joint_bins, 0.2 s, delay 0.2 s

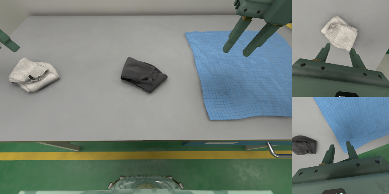R joints 135 51 -87 115 -112 127 36, 495 -218 288, 0 2 -100, -26 -97 -2, 36. L joints 131 70 -91 95 151 -128 65, 546 402 255, -1 -12 -99, 15 98 -12, 60. Torso joints 101. Base. Head 0 60. Camera 255 0 474, 50 0 -87, 0 -100 0

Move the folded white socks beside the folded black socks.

128 128 128 128 128 128 128 82 120 131 130 120 122 133 113 139 128 128 128 128 128 128
